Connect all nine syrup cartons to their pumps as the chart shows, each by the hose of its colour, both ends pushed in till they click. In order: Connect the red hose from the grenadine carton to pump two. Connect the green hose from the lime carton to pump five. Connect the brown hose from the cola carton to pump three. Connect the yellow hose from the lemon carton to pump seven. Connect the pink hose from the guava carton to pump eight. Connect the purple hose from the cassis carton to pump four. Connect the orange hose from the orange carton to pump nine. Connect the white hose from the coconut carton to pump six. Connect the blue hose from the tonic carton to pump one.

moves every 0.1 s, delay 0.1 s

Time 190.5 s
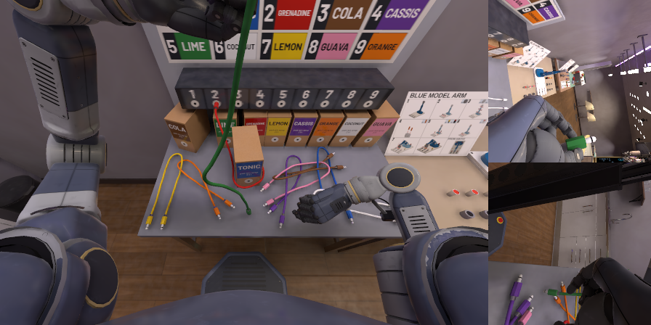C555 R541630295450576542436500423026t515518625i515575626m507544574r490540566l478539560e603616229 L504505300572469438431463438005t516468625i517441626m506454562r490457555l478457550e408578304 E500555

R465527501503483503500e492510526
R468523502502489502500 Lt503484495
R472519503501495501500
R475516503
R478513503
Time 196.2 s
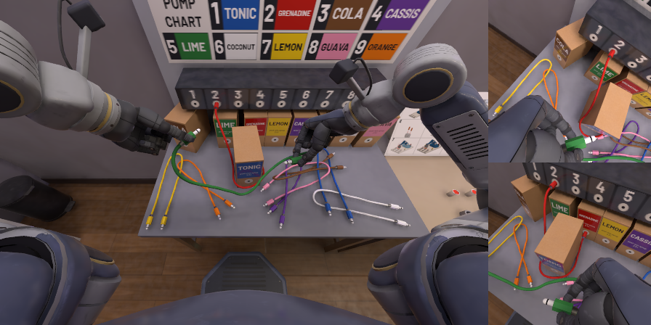C555 R533585309456579457488542590005t515531624i516558625m507545562r490542556l478542551e620571273 L468570309578562510556439444005t516469624i516441626m506454562r490457555l478457550e377551265 E500555

R512482497493534506500
R511482497493534507500
R511482497494534507500e507481477 Le500500500
R511483496495533507500e505480477
R509484496496528507500e504484480
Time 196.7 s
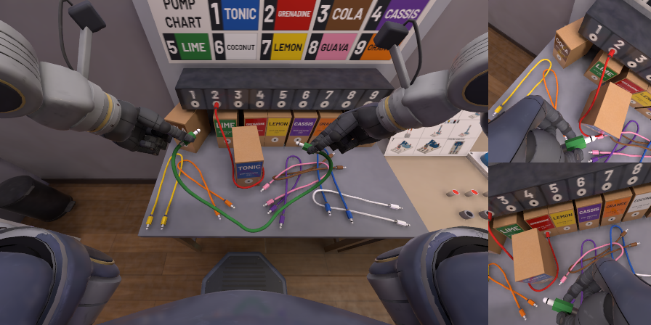C555 R539575309428569486538555574005t515531624i516558625m507545562r490542556l478542551e625562261 L468570310578562509556438444005t516469624i516442625m506454562r490457555l478457550e376552265 E500555

R506487497498522506500e502486484
R503493498499513503500
R501498499499504501500
hold
hold
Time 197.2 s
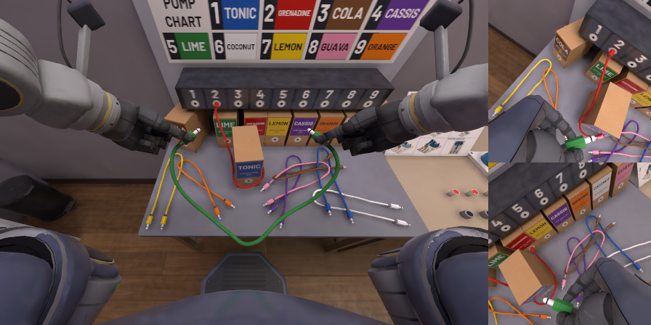C555 R541569310422562510556561556005t515531624i516558625m507545562r490542556l478542551e626555254 L468570310578562509556439444005t516469624i516442625m506454562r490457555l478457550e377551265 E500555

hold
hold
hold
R500500506500502500500 L499502507499497499500
R500501516500505501500 L498504517498494498500
R501503530499509502500 L496507531497490497500
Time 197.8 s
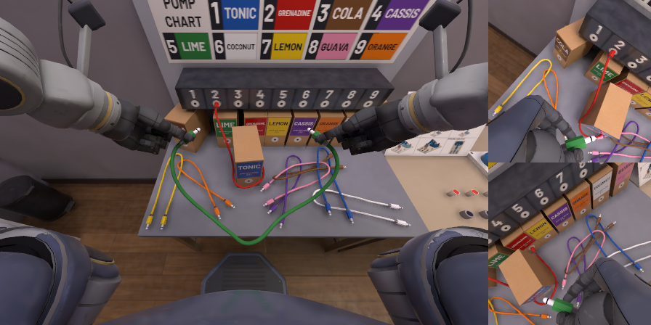C555 R541570312422562511557562554005t515531624i516558625m507545562r490542556l478542551e626555256 L468570312578561511557437447005t516469624i516442625m506454562r490457555l478457550e377551266 E500555

R501504541498512502500 L493510542497486496500
R501504546498514502500 L493511548497483495500t502482494i503518493
R501504547499515503500 L493511550497482494500t502479492i504522491e507500517
R501504547499515503500e489500533 L493511549497482494500t503475491i505525489e509500518
R501504546499515502500e486504535 L493512548497482494500t503472489i505528487e509502520
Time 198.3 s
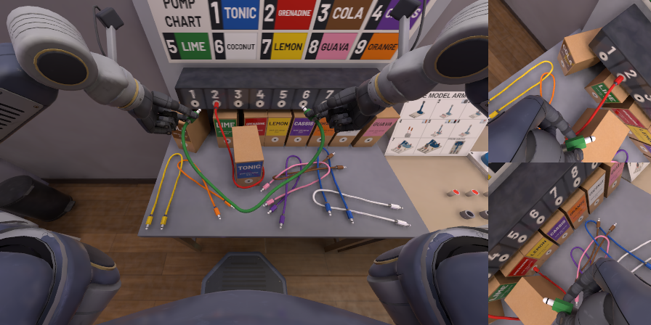C555 R542572333423559525564566540005t515531624i516558625m507545562r490542556l478542551e623551266 L465575334578556527562430465005t516468624i516442626m506454562r490457555l478457550e380552272 E500555

R501504546499515503500e485499531 L494518541498484494500t504470487i506531485e508507517
R501504545499514503500e485496527 L496526532499486495500t504467485i507533482e505514513
R500502536500511502500e487496522 L498537518499488495500e502519506
R500501524500509501500 L500546506499490495500e498526501
R501500511 L501551498499492495500e498530497
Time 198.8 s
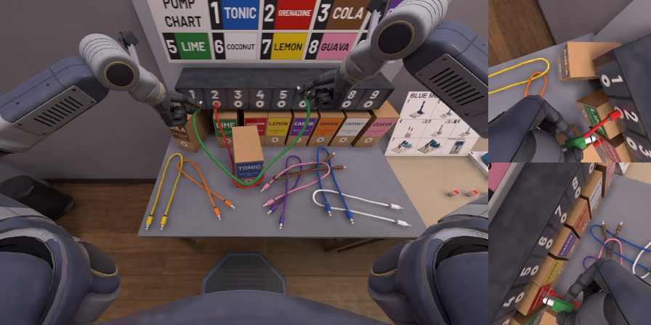C555 R542574358429556542568570522005t515531624i516558625m507545562r490542556l478542551e615551281 L462588355574549546561422486004t516468624i516442626m506454562r490457555l478457550e383558280 E500555

R500500503 L502553496499493495500e500531497
R500501500500501500500 L504552498500493496500e502533498
R499504500 L507551500500494496500e506533501
R497516503499503500500 L512551503500496497500e513547502
R494530506498505500500 L517549506499498498500e521561502
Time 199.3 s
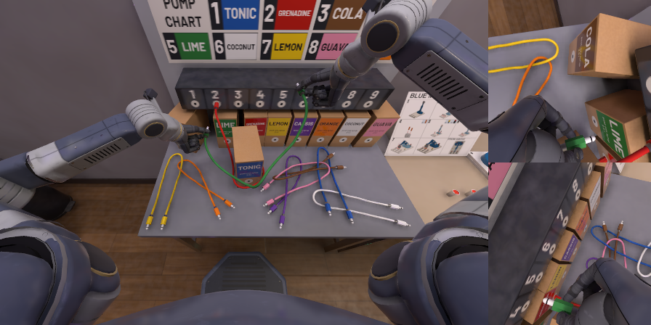C555 R542576362431556545569570518005t515531624i516558625m507545562r490542556l478542551e614550284 L464617356572543555555417494004t516468624i516442626m506454562r490457555l478457550e383575279 E500555

R492540508497506500500 L520546508498498499500e529562502
R491546509497507500500 L522543511498498499500e535556502
R491545511497507499500 L523537515497499499500e539546505
R492539513497506499500 L522531518496500499500e539535509
R495526518498504500500 L517525519496500500500e530518513
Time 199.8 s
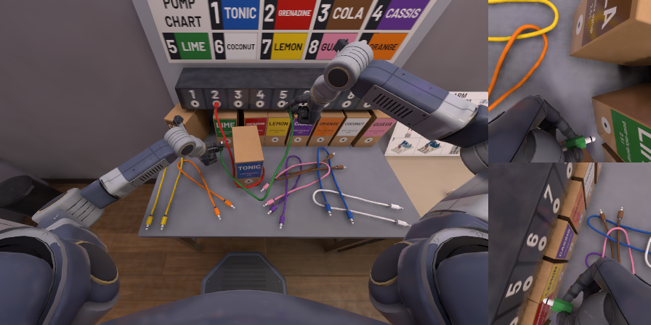C555 R538597367436559550570571506005t515531624i516558625m507545562r490542556l478542551e609558291 L475641362571543555552415499004t516468624i516442626m506454562r490457555l478457550e399606280 E500555

R498515521499502500500 L510519519498500500500e519504514
R499506517 L505512516e511499511
R500501510 L502507510e507499508
R500499503 L501502504t503470488i506530485e503499504
Lt502478492i504523490
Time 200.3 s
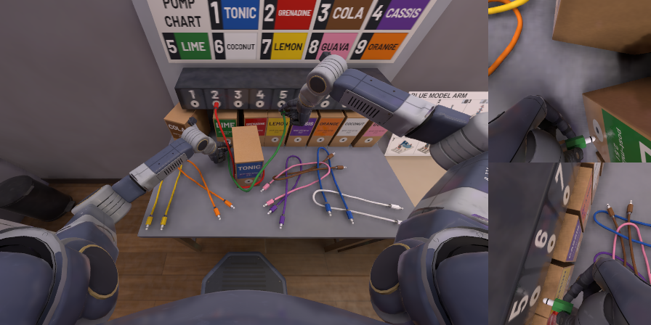C555 R537606377438560551571571502005t515531624i516558625m507545562r490542556l478542551e604561296 L481652371572544553552414502004t516468624i516442626m506454562r490457555l478457550e409610285 E500555

Lt501485496i503517494
Lt501485495
hold
Lt502483495
R500499501501501500500 L499499501500498500500
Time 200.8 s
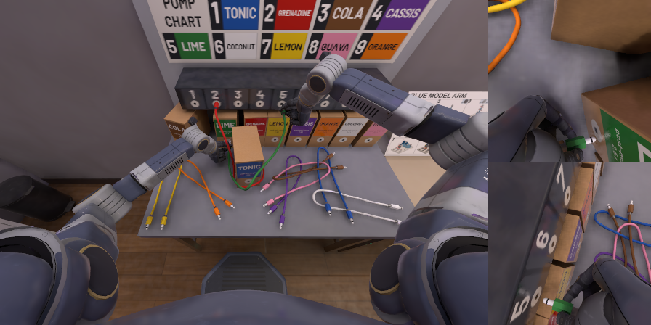C555 R537606377438560551571571502005t515531624i516558625m507545562r490542556l478542551e604561297 L481652372572544554552414502005t516468624i516441626m506454562r490457555l478457550e409610285 E500555

R500499504502502500500 L500499503499495500500
R499500505502502500500t503519493i503483493r500501500 L500499504499495500500
R500500506 L500499503500497500500
R500500506500501500500 L499499504t503481493i503521491
R500499505 L499499505500499500500t504477492i504524490
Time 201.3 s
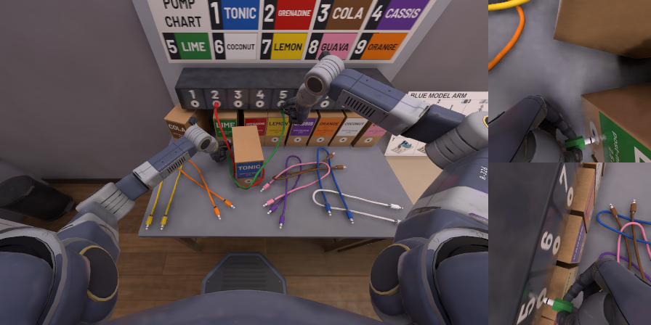C555 R537606380440559554571571502005t515532624i516558626m507545562r490543556l478542551e602562298 L481652373568545557551414506005t515468624i516441626m506454562r490457555l478457550e411610287 E500555

R500500503 L499499507t505474490i505527487
R500500501 L499498509t506472488i506530485
L500497510t508469487i506533483
Lt510469486i506535481
Lt512469486
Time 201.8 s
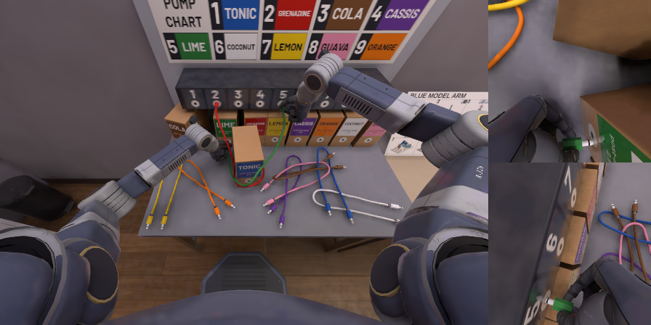C555 R537606382440559554571571502005t515532624i516559626m507545562r490543556l478542551e602562299 L481652375568546557552415507003t510466623i516441626m506454562r490457555l478457550e412609289 E500555

Li507534482
hold
Rt502517495i503481493
hold
R500500501 Lt513469486
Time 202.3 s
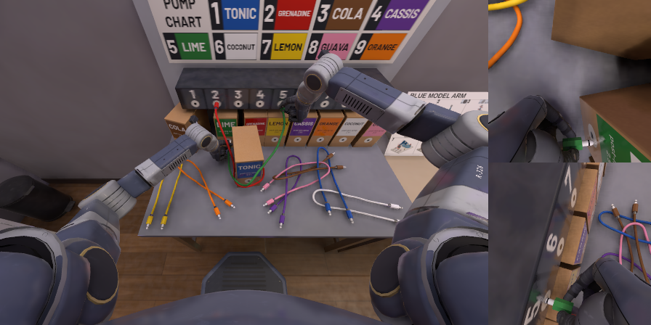C555 R537606382440559554571571502005t515532624i516559626m507545562r490543556l478542551e602562299 L481652375568546557552415507003t511466623i516441626m506454562r490457555l478457550e412609289 E500555

hold
R500500501
hold
hold
L499498503t514472488i507531485
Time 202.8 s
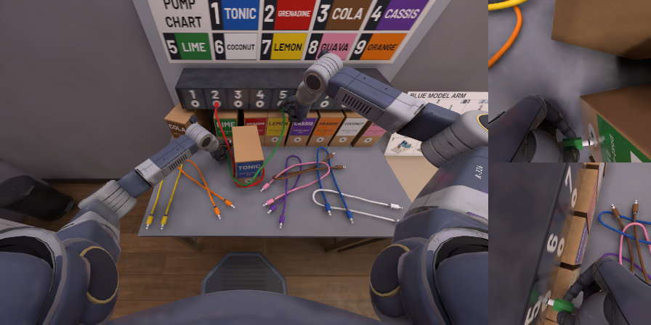C555 R537606382440559554571571502005t515531624i516558626m507545562r490543556l478542551e602562299 L481652375568546557552415507003t511466624i516441626m506454562r490457555l478457550e412609289 E500555

L499498500t514474489i506529486
L500499497t513475490i506528487
L499499496t510475490i505526488
Lt506476491
L499500498t499480493i504522491e502504498
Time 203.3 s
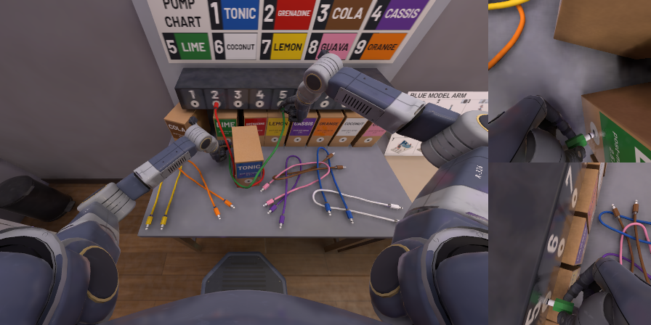C555 R537606382440559554571571501005t514532624i516559626m507545562r490543556l478542551e602562299 L481651373568545558551414506004t522467624i516442626m506454562r490457555l478457550e411610287 E500555

Lt495488497i502514495
Lt493491498i501512496
hold
L500499499t498488497i502512496
hold
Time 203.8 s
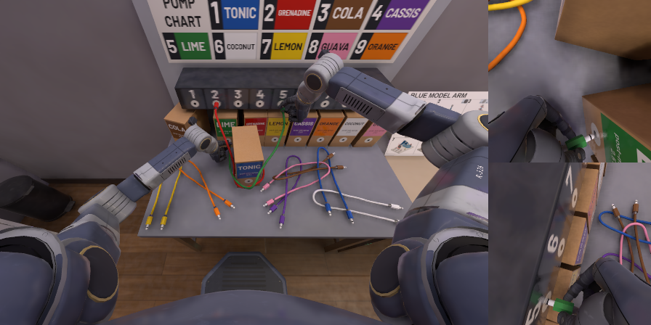C555 R537606382440559554571571501005t514532624i516559626m507545562r490543556l478542551e602562299 L480651373568545558551414506006t518469625i516442626m506454562r490457555l478457550e411611286 E500555

hold
L498500496503501500500
Rt505517494 L496501494507502500500e499512484
L495501493508503500500e501516479
L495500493507503500500e501515481
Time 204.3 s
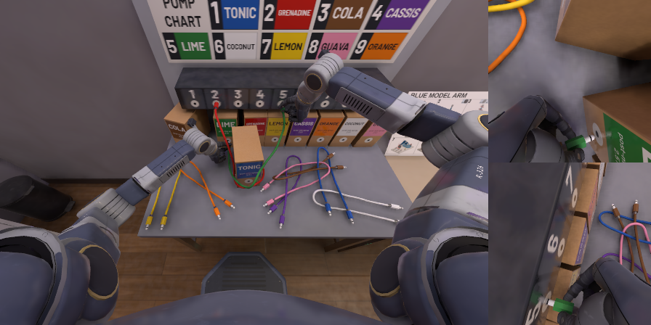C555 R537606381440559554571571501005t514532624i516559626m507545562r490543556l478542551e602562298 L480652372569542559552414501006t517469625i516441626m506454562r490457555l478457550e411614282 E500555

Le501509489
L499500498
hold
hold
L500499502
